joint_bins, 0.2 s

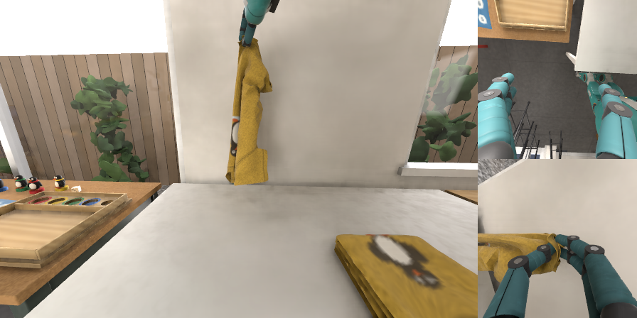R joints 119 34 -86 58 -119 42 -113, 755 16 517, 92 25 -32, 35 -9 93, 0, tips 0 -7 145, 12 5 147, -12 5 147. L joints 46 113 -16 103 -63 104 -70, 322 466 381, 0 0 -100, 0 -100 0, 126, tips 0 75 145, 12 -74 147, -12 -74 147. Torso joints 481. Base. Head 3 15. Camera 201 5 305, 96 5 -26, 5 -100 0

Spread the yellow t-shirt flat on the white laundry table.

128 128 128 128 128 128 128 0 128 128 128 128 128 128 128 128 128 128 128 128 128 128 128 128 255 128 128 128 128 128 128 128 128 128 128 128 128 128 128 128
